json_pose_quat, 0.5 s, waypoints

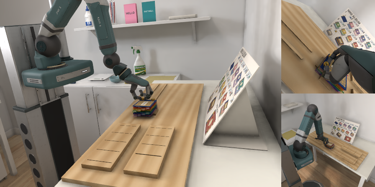R 452 164 57, 5 1 -100, 93 36 6, 5, tips 18 33 107, 19 60 108, 7 45 69. Base. Camera 992 -649 414, -53 79 -31, 84 53 -9
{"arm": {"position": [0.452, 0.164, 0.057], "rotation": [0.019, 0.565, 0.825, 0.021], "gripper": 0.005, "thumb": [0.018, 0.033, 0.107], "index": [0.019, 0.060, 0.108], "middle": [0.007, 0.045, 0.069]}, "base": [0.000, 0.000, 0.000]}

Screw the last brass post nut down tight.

{"arm": {"rotation": [0.019, 0.565, 0.824, 0.021], "gripper": 0.008, "thumb": [0.009, 0.031, 0.106], "index": [0.027, 0.062, 0.108], "middle": [0.007, 0.045, 0.068]}}
